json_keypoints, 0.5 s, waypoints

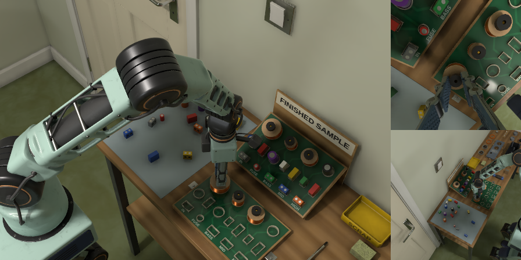R 465 -121 67, 0 0 -100, -61 -79 0, 24. Base. Camera -57 -614 1131, 42 48 -77, 74 -67 -1
{"arm": {"points": [464.8, -121.5, 186.6, 478.3, -103.9, 66.6, 451.6, -139.0, 66.6]}, "base": [0.0, 0.0, 0.000]}

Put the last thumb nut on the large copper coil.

{"arm": {"points": [465.9, -120.9, 186.7, 474.7, -123.9, 66.7, 455.3, -119.0, 66.8]}}
